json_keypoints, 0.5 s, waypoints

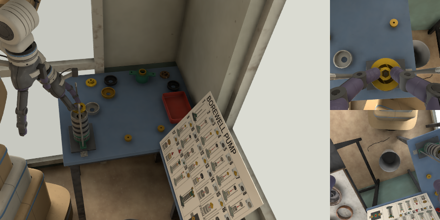R 339 -67 443, 0 0 -100, 0 100 0, 126, tips 0 -74 146, 0 74 147. L 346 171 195, 47 18 -87, 37 -93 1, 11, tips 0 15 146, 0 -13 146. Base. Camera 649 -576 1080, -1 67 -75, 98 14 11
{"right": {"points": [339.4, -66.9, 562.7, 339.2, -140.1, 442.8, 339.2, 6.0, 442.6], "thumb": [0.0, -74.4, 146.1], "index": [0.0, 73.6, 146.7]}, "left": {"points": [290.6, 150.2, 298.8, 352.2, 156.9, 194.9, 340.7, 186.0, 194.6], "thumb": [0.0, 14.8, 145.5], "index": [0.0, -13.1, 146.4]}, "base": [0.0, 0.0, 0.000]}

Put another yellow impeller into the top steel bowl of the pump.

{"right": {"points": [339.7, -67.3, 562.6, 339.6, -140.5, 442.6, 339.5, 5.6, 442.5]}, "left": {"points": [291.3, 149.0, 260.1, 350.6, 162.7, 156.2, 342.8, 181.1, 156.1], "thumb": [0.0, 10.5, 144.6], "index": [0.0, -6.9, 144.3]}}
